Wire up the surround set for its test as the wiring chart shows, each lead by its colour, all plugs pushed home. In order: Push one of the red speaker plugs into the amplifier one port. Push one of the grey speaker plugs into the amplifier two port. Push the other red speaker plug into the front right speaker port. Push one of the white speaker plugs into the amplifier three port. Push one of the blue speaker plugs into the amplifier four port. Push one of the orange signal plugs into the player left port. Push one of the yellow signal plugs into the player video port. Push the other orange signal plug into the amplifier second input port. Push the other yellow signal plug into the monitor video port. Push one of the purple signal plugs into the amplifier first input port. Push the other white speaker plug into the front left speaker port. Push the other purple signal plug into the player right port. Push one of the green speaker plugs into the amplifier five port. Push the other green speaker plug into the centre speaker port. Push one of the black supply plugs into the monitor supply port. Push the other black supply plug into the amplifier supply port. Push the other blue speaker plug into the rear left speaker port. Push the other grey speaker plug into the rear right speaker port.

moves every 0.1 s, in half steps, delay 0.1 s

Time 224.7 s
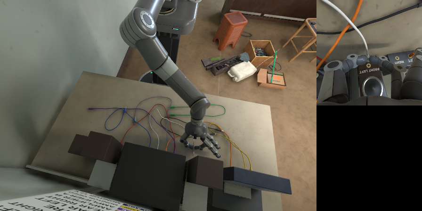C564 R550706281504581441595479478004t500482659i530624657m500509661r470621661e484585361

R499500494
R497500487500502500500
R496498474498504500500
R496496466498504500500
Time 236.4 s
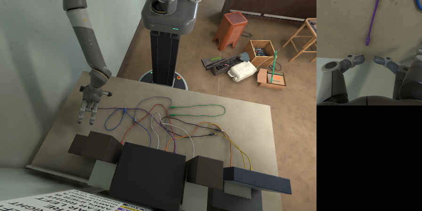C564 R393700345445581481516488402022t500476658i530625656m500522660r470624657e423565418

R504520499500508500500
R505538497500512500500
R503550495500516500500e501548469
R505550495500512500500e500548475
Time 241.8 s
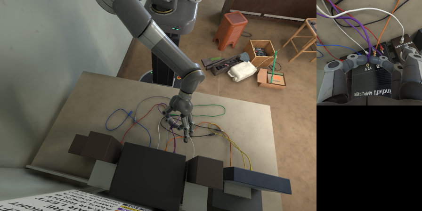C564 R524681304477581446578483440004t500483658i530595677m500510661r470594676e470562372

R613522465499476498500t500513492m500480487e555544466
R611524465499476498500t500514491m500478485e557548468
R611528465499476498500t500515491m500477484e556552472
R609532464497478495500e559554475
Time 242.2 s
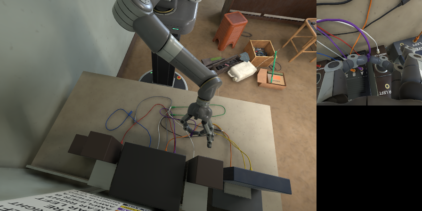C564 R549686296487581443587482455004t500483658i530595677m500510661r470594676e483572364

R607540466497478495500e563558478
R602546467499478498500e562564482
R588550465499480498500e557566487
R570550463499484498500e549556493
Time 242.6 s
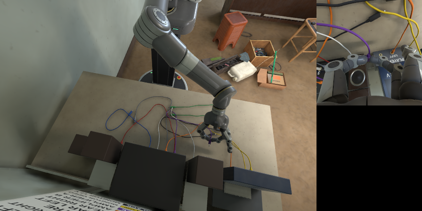C564 R573695288498581442593481470004t500483659i530595677m500510661r470594676e498585359

R541546458499488498500
R517538455499492498500m500476483
R500530457
R493520461e504530501
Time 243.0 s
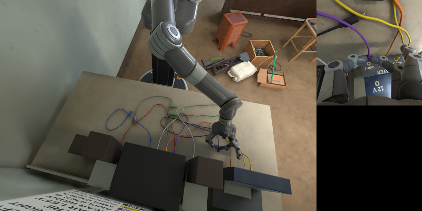C564 R584705279504581442596480478004t500483659i530595677m500510661r470594676e508596358

R492512473
R493506486t500512493i500499500m500480488r500499501
Rt500509495i500497501m500485491r500497501
Rt500508496i500498501m500487493r500498501
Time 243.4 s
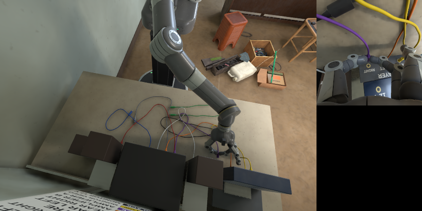C564 R583709273504581442596479479004t500483659i530594677m500510661r470594676e509600358

hold
Ri500501500m500487492r500501499
hold
Ri500509496r500508496
Ri500513493r500514493
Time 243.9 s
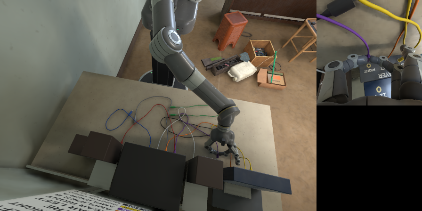C564 R583709273505581441596479479004t500483659i530594677m500510662r470593677e508600358

Ri500513493r500513493
Ri500513492r500513492
Ri500513491r500513492
Ri500512491r500512491
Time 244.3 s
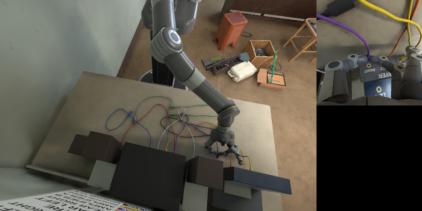C564 R583709273505581441596479479004t500483659i530608670m500510662r470607669e508600358

Ri500512491r500510493
R500500500i500510491r500508494
hold
hold
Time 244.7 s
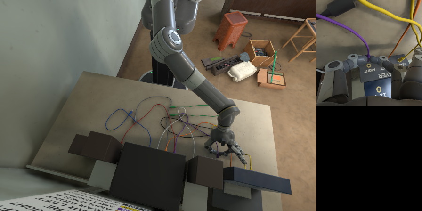C564 R583709273505581441596479479004t500483659i530623658m500510662r470621660e509600358

hold
hold
hold
hold
R500500498
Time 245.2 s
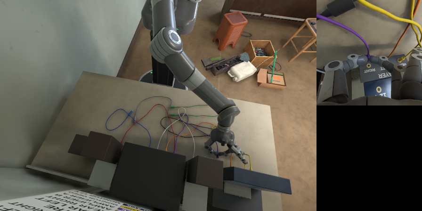C564 R583709273505581441596479479004t500483659i530620661m500510662r470623658e509600358

R497500493
R497498485
R496496472
R495496462502498499500
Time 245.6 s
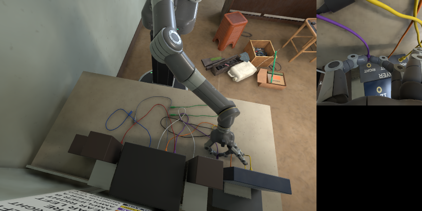C564 R583709271504581441596479479004t500483659i530620661m500510662r470623658e509601358

R492498463
R492500471
R496500483
R498498491
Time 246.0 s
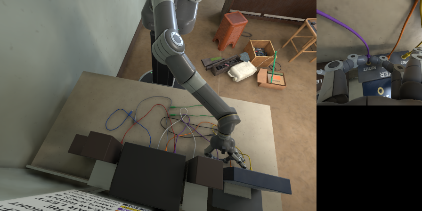C564 R581708264505582442596479479004t500483659i530620661m500510662r470623658e511603358

hold
hold
R500500500
hold
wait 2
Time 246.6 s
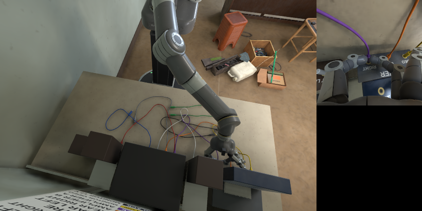C564 R581708263505581442596479480004t500483659i530620661m500510662r470623658e512603358

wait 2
R499500498
R497498493
R498498491
R498498489500498500500
R496500489
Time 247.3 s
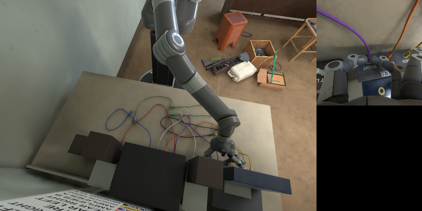C564 R581708262506581442596479480004t500483659i530620661m500510661r470623658e512603358

R496500489498496501500
R497498487e496512501
R496498489498498500500e496510499
R497500493
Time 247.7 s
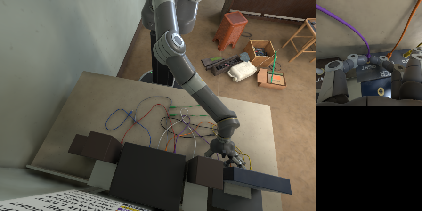C564 R581708260506581442596480482004t500483659i530620661m500510661r470623658e512605358

hold
hold
R497500497t500506497i500504497m500490494r500502498
R498502500t500502499i500501499m500496498r500501499
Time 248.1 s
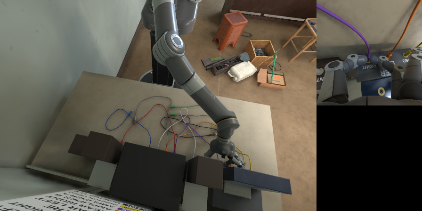C564 R581708260507581442596479483004t500483659i530620661m500510661r470623658e512605358

Rt500499500i500499500m500501500r500499500
R498502500498498501500t500498500i500499501m500502500r500499501
R498504501493496503500t500496500m500504500
R501508506487494501500t500495500m500505500
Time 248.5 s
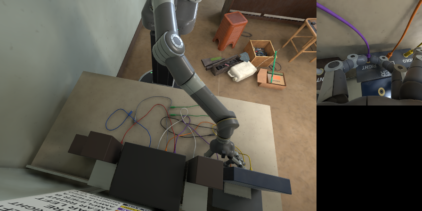C564 R581708260507581441596479483005t500483659i530620661m500510661r470623658e511605358

R502510509485490503500t500497499i500501499m500508499
R503508507485490503500t500500499i500502498m500507499r500501499
R501506504485492501500i500503497m500503499
R501506504488494499500
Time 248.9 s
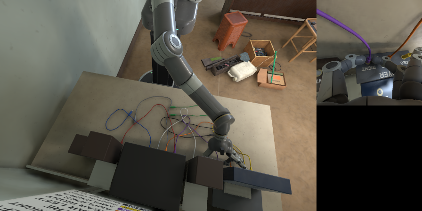C564 R581710261509574433598480491016t500479658i530621660m500518660r470623658e509605358

R501504504494496501500t500501500i500505496m500498500
hold
hold
Ri500501499
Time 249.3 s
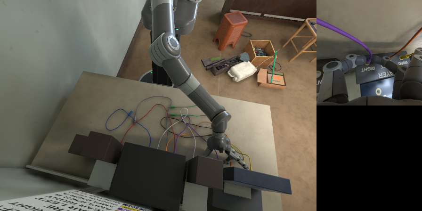C564 R581710261511570430598480495015t500480658i530624658m500518660r470624657e508606358

hold
Rt500505500m500495500
hold
Rt500505500m500495500
Rt500499500m500495500
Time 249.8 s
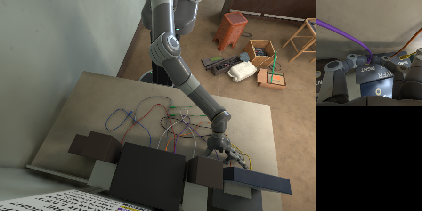C564 R581711261511570430598480495009t500483658i530625657m500514660r470624657e508606358

Rt500502498i500499501m500495497r500499501
Rt500507495i500495504m500487492r500496504
Rt500513492i500493506m500481487r500493506
Rt500513492i500493506m500481487r500492506
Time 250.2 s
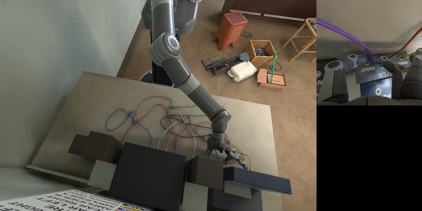C564 R581711261511570430598480495005t500483658i530624658m500512660r470623658e508606358

Rt500514492i500492506m500480487r500492506
Ri500492506r500492506
Ri500492506r500492505
Ri500492505m500480488r500492505
